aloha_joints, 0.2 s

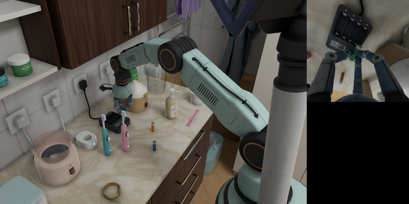R joints 15 52 61 3 56 73, 631 -163 74, 7 0 -100, 1 -100 0, 6, tips 0 -19 147, 6 4 146, -5 4 146. Torso joints 281. Camera -40 613 814, 44 -69 -57, -84 -54 0
[0.254, 0.905, 1.068, 0.060, 0.977, 1.277, 0.04, 0.000, -0.019, 0.147, 0.006, 0.004, 0.146, -0.005, 0.004, 0.146, 0.281]

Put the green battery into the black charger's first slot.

[0.234, 0.987, 0.919, 0.062, 1.032, 1.309, 0.00, 0.000, -0.009, 0.142, -0.004, -0.002, 0.139, 0.005, -0.003, 0.139, 0.281]
